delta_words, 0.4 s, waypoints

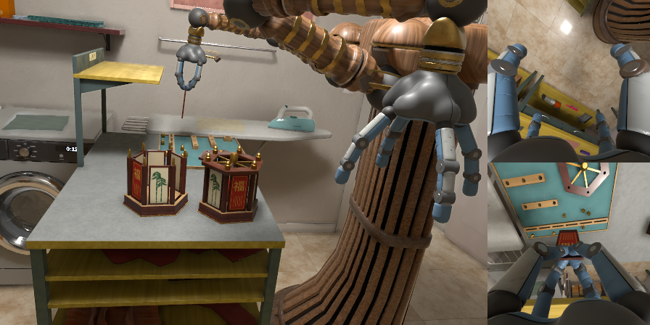R -224 242 1605, -12 99 -1, -65 -9 -76, 5, tips 0 -12 177, 11 -2 177, -2 12 176, -13 2 177. L 296 203 570, 0 100 0, -2 0 100, 195, tips 0 110 179, 110 0 179, 0 -110 179, -110 0 179. Base. Camera 544, 3 33 94, 99 -10 0

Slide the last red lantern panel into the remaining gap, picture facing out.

R right 12 up 7 near 102 cw 3 tipright 1 close 5t499524483i468507475m506468475r533489474 L right 0 tipaway 0 B500500500
